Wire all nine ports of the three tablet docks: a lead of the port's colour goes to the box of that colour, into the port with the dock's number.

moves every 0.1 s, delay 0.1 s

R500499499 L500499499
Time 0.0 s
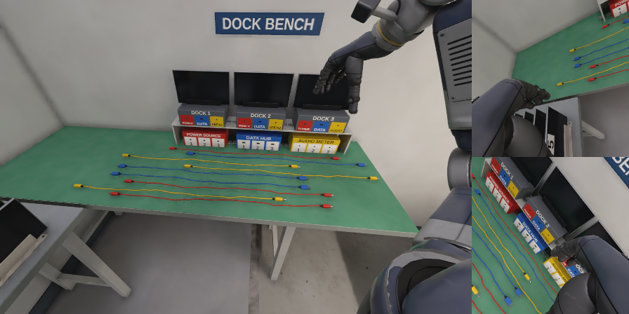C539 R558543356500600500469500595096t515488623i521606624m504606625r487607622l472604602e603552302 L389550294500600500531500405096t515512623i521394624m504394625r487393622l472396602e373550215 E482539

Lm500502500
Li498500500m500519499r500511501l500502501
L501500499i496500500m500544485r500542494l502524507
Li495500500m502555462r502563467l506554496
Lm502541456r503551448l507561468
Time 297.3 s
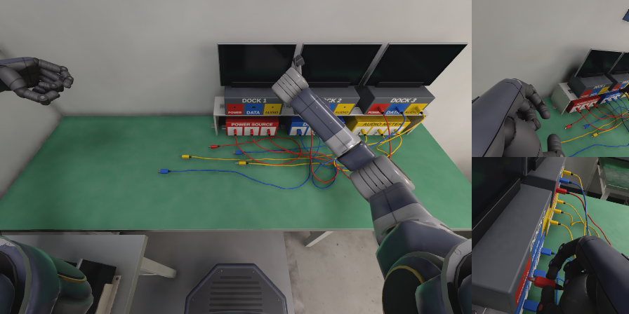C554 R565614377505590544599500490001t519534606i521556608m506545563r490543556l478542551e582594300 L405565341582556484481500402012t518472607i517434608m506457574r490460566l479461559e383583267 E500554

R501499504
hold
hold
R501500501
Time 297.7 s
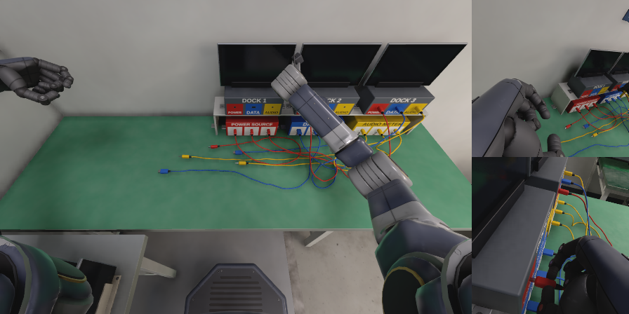C554 R565614379505590544599500489001t519534606i521556608m506545563r490543556l478542551e580593301 L405565341582556484481500402012t518472607i517434608m506457574r490460566l479461559e383583267 E500554

hold
hold
hold
hold
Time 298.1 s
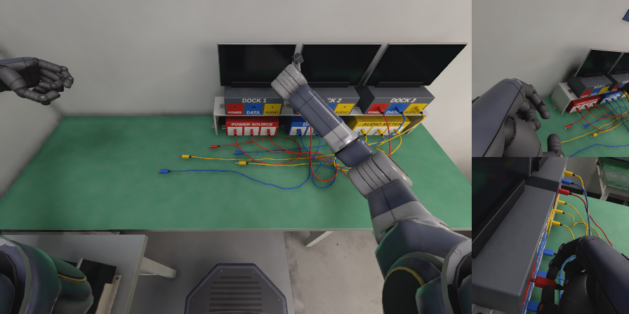C554 R565614379505590544599500489001t519534606i521556608m506545563r490543556l478542551e580593301 L405565341582556484481500402012t518472607i517434608m506457574r490460566l479461559e383583267 E500554

hold
Rt503512495
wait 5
Rt504518490i501483488
Rt505522487i503480485
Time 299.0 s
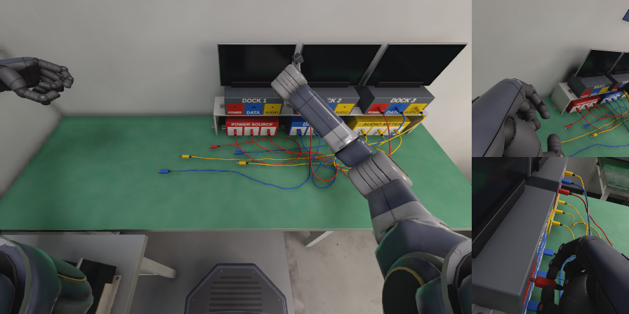C554 R565614379505590544599500489001t519534607i521556608m506545563r490543556l478542551e581593301 L405565341582556484481500402012t518472607i517434608m506457574r490460566l479461559e383583267 E500554

R501500502t505523486i503479484
R501499504
R502499505500500500500t503524485i505480485
R502499505
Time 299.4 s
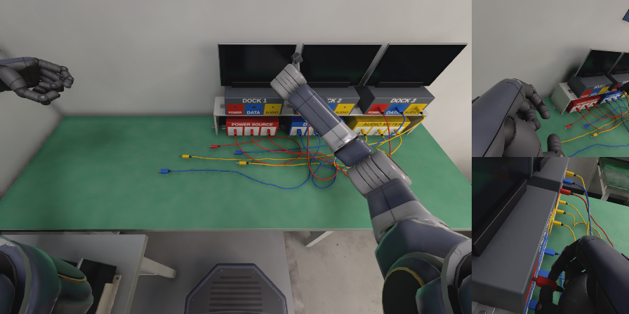C554 R565614380505590544599500490002t521534607i519556608m506545563r490543556l478542551e580592302 L405565341582556484481500402012t518472607i517434608m506457574r490460566l479461559e383583267 E500554

R502499506
R502499506
R502499506
R502499506
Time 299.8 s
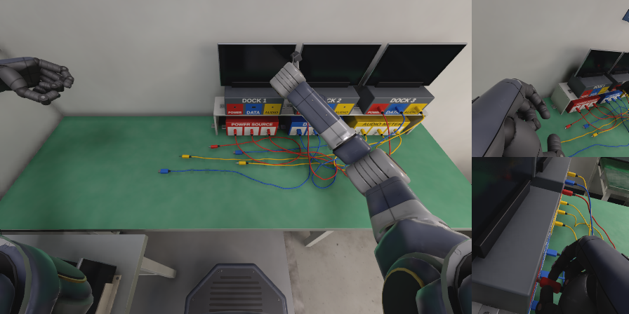C554 R565614382505590544599500490002t520534607i519556608m506545563r490543556l478542551e579592303 L405565341582556484481500402012t518472607i517434608m506457574r490460566l479461559e383583267 E500554

hold
hold
hold
hold
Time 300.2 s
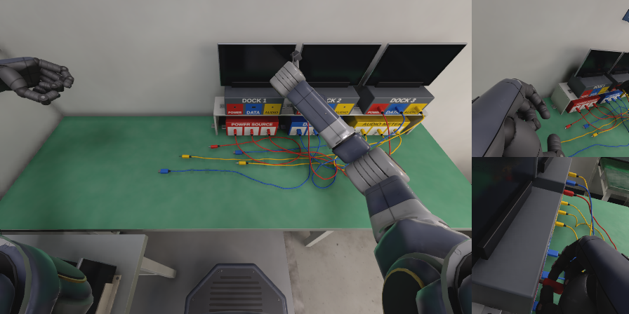C554 R565614382505590544599500490002t520534607i518556608m506545563r490543556l478542551e579591303 L405565341582556484481500402012t518472607i517434608m506457574r490460566l479461559e383583267 E500554

hold
hold
hold
hold
hold
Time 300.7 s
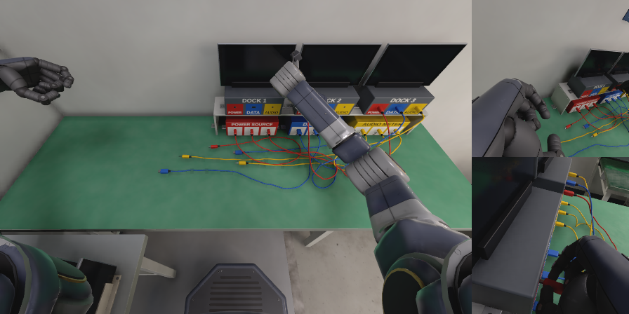C554 R565614383505590544599500490002t520534607i518556608m506545563r490543556l478542551e579591303 L405565341582556484481500402012t518472607i517434608m506457574r490460566l479461559e383583267 E500554

hold
hold
hold
Rt501519489i504483488
R501500501t500508496i501493496
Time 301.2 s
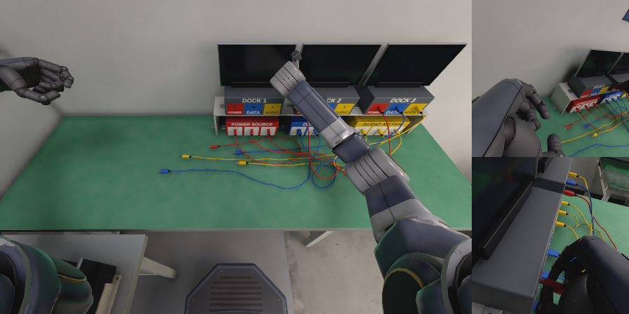C554 R565614383505590544599500490002t520534607i518556608m506545563r490543556l478542551e579591303 L405565341582556484481500402012t518472607i517434608m506457574r490460566l479461559e383583267 E500554

R501500500t500499500i500501500
R501500499t501498500i500502500
R501500498500499500500t501496501i500503500
R501500495500498500500
